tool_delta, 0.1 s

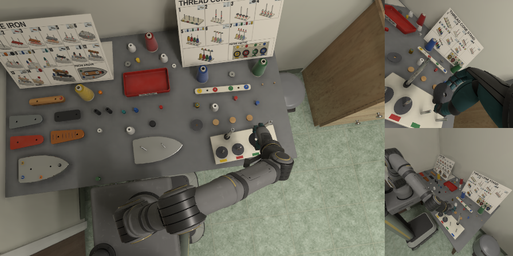R 229 894 140, -1 100 0, 2 0 100, 45, tips 13 9 105, 19 67 105, 3 67 105. Base. Camera 1095, 0 98 20, 100 0 0

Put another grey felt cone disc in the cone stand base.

R474498548500500475485t501517498i499489498m500493499 B500500500
